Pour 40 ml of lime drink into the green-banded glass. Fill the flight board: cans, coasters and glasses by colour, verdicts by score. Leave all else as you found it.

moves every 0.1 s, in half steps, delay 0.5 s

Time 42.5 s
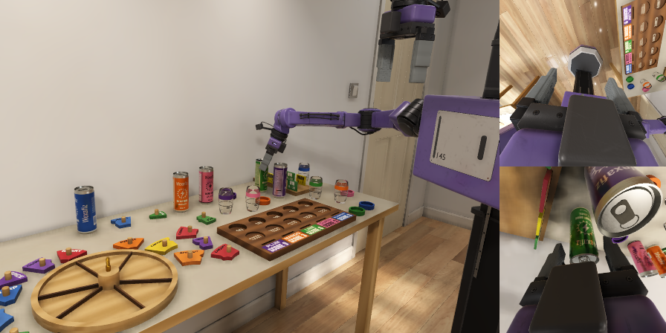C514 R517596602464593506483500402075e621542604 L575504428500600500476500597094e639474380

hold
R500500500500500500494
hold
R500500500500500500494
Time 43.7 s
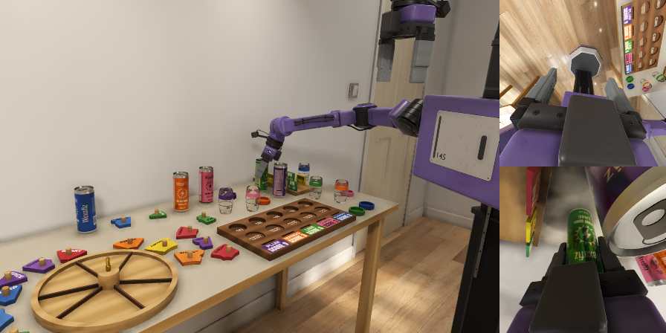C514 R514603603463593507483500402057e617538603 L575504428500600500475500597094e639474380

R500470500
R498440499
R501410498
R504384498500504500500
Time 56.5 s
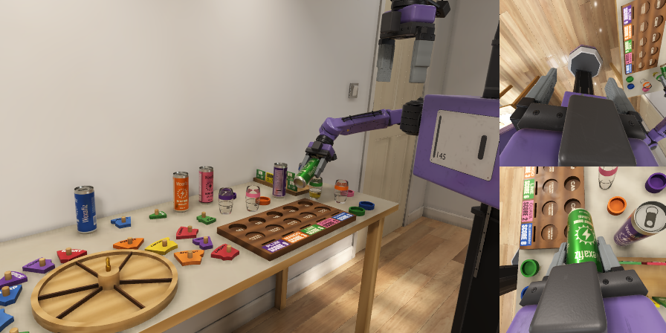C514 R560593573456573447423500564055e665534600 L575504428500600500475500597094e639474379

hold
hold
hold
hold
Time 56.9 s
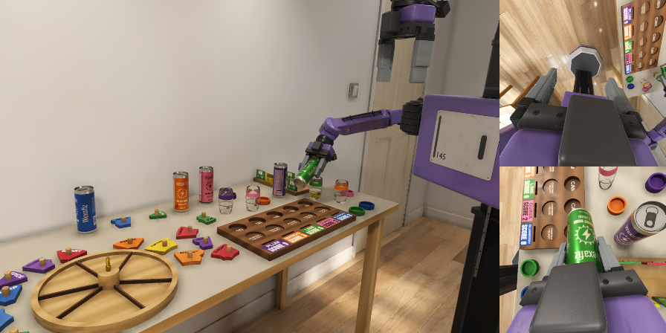C514 R560593573456573447423500564055e665534600 L575504428500600500475500597094e639474379

hold
hold
hold
hold
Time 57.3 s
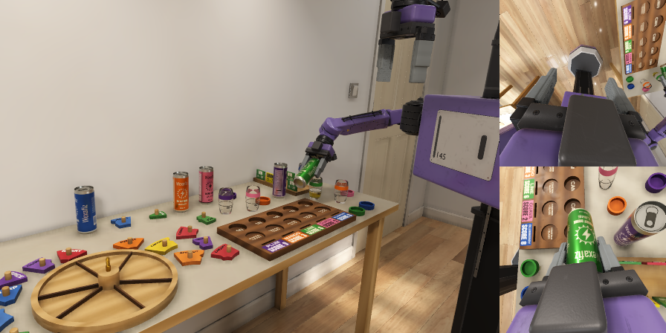C514 R560593573456573447423500564055e665534600 L575504428500600500475500597094e639474379

hold
hold
hold
hold
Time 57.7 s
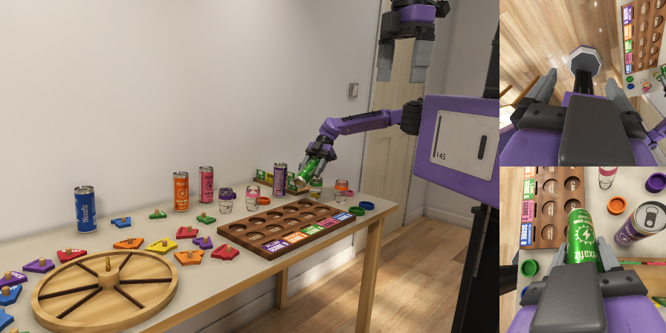C514 R560593573456573447423500564055e665534600 L575504428500600500475500597094e639474379

R502494501511500491500
R505492503523500480500
R507488504533500472500
R507488504537500470500
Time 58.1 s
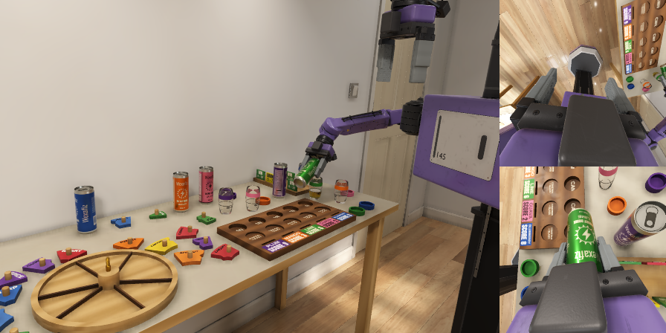C514 R560593573456573447423500564055e665534600 L575504428500600500475500597094e639474379

R502486504532500474500
R501488503526500479500
R501492503516500487500
R502496501510500492500
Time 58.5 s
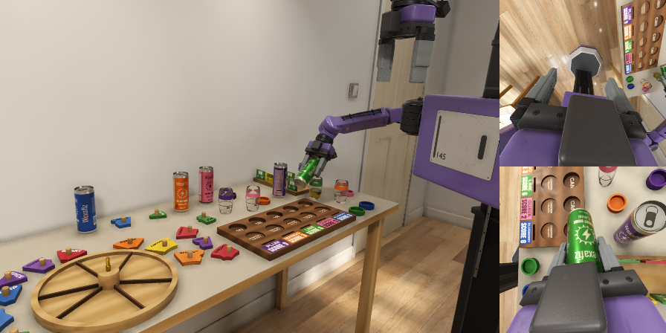C514 R560592573460578451423500564055e664531601 L575504428500600500475500597094e639474379

R501498498505500496500
R501498498504500498500
R499496497506500494500
R500494500511500491500
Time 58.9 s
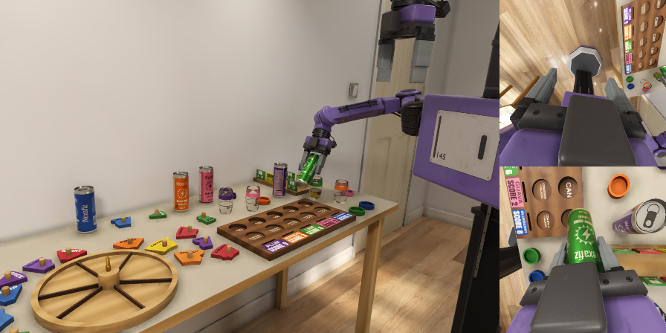C514 R561590574474591468423500563055e657523603 L575504428500600500475500597094e639474379

R500490500520500482500
R500484500528500476500
R500478500533500472500
R498474499534500475500
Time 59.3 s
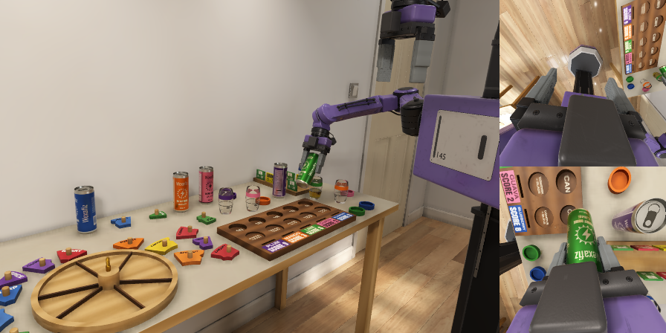C514 R561590574477593473423500564055e655522603 L575504428500600500475500597094e639474379

R500478500524500482500
R500482500512500489500
R499484497504502493500
R492482490502504497500
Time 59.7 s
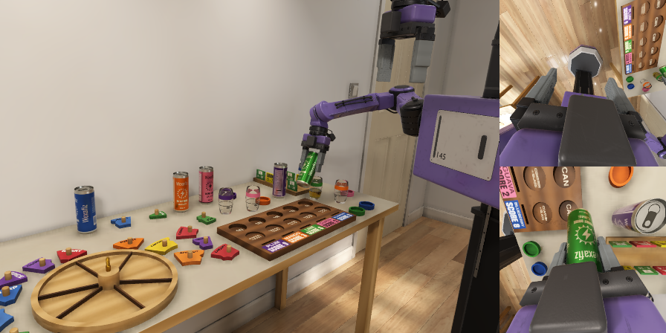C514 R561589574486597482423500564055e649520604 L575504428500600500475500597094e639474379

R474490463506514492500
R454500435509524487500
R436510409511534481500
R428514396513538477500
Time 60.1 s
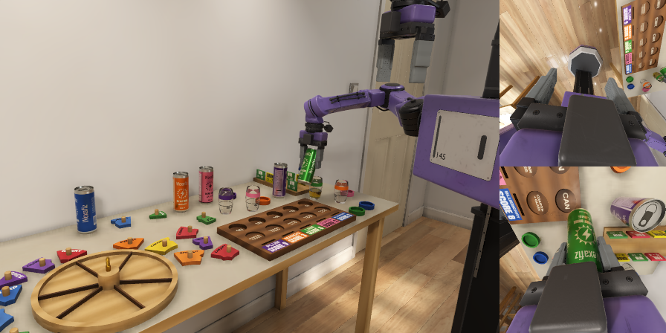C514 R561585574498600497423500564055e640518605 L575505428500600500475500597094e639474379

R424514391515542478500
R424514391515542478500
R425512389515542478500
R424512388515540478500
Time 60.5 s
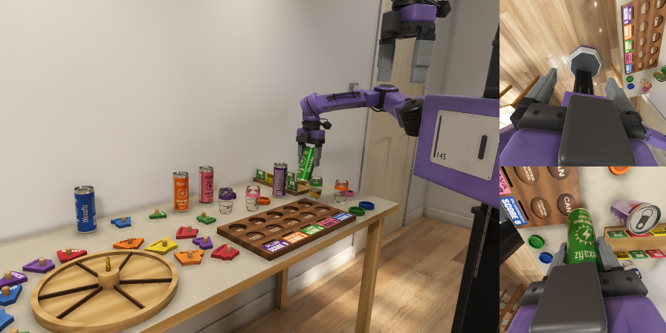C514 R558583570502600500427501569055e632521605 L575504428500600500476500597094e639474379

R425514386516540477500e370508385
R429518391516538480500e389484386
R445534417513532485500e420482407
R464546446508522491500e453504434
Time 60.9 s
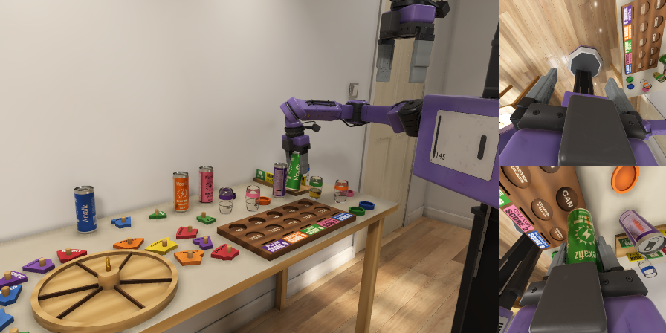C514 R545586552517598506446504584055e604537598 L575504428500600500475500597094e639474379

R482542476e479512467
R493526493
hold
R500502500
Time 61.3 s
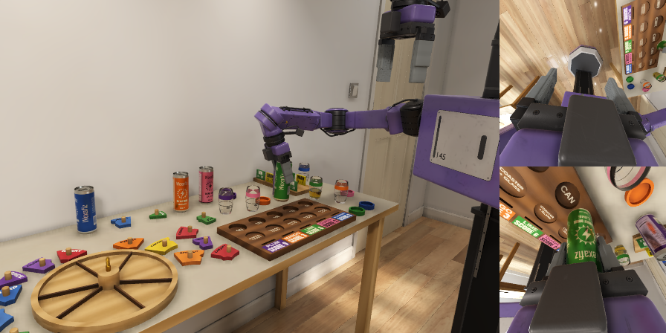C514 R533588533533594509467503594055e581541580 L575504428500600500476500597094e639474380

hold
hold
hold
R505500503503500499500
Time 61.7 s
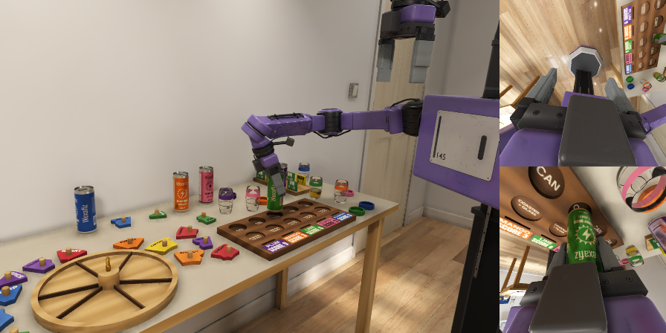C514 R528595526537592509476500597055e575542571 L575504428500600500475500597094e639474380

R507502504504500501500
R507506504
R505510503
R502516501
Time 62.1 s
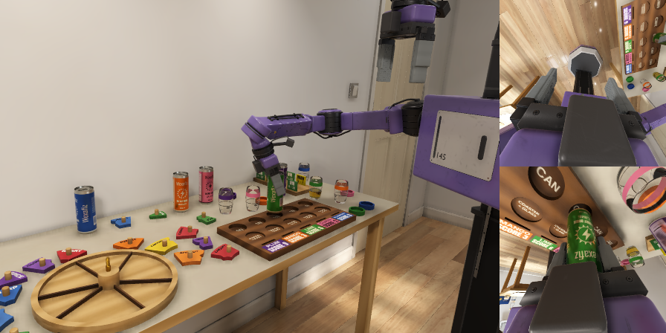C514 R528595526537592509476501597055e575542571 L575504428500600500475500597094e639474380

R500520500
hold
hold
hold
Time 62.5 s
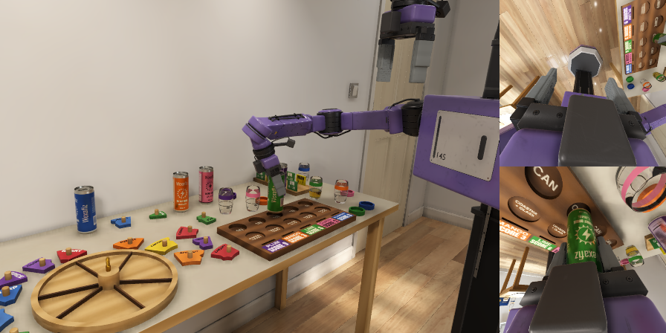C514 R528596527537592510476499597055e575542571 L575504428500600500475500597094e639474380

hold
R502508501
R502514501
R500514500
